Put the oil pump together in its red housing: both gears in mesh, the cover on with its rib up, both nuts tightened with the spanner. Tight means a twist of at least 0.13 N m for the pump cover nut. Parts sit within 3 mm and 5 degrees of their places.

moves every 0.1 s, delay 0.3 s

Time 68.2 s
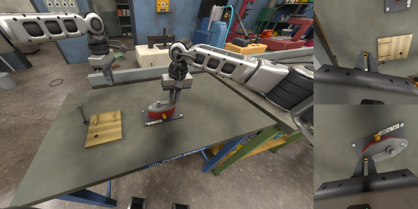C543 R520580337500600500401500490011e579532295 L449564352500600500492500400011e406510295 E507543

R500500500500555500500
R500500500500555500500
R500500500500555500500e499505500
R501500500500555500500
R501500500500555500500
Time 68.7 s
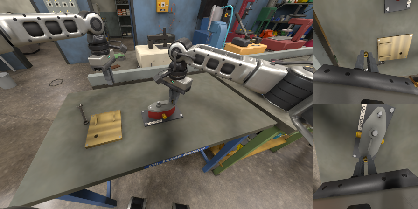C543 R520580337500600500436500577011e578533295 L449564352500600500492500400011e406510295 E507543

R501500500500555500500
R501500500500555500500
R500500499500555500500
R500500499500555500500
R500500499500554500500
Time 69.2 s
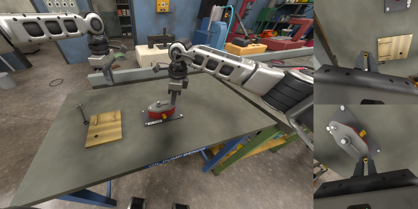C543 R520580337500600500531500595011e578534295 L449564352500600500492500400011e406510295 E507543

R501500499500554500500
R500500499500555500500
R500500499500555500500
R500500499500555500500
R500500499500555500500
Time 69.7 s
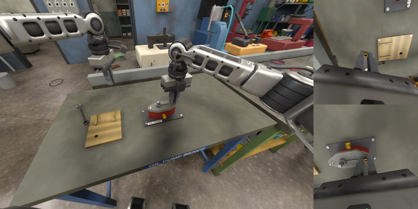C543 R520580337500600500599500515011e578536295 L449565352500600500492500400011e406510295 E507543

R500500499500555500500
R500500499500554500500
R500500499500554500500
R500500499500555500500e498508500
R500500499500555500500
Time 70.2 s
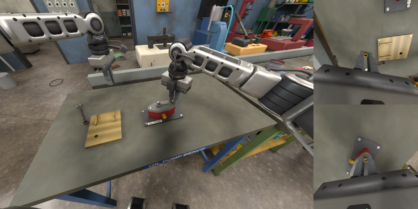C543 R520580337500600500573500432011e578537295 L449564352500600500492500400011e406510295 E507543

R500500499500555500500
R500500499500551500500
R500500500500533500500
hold
hold
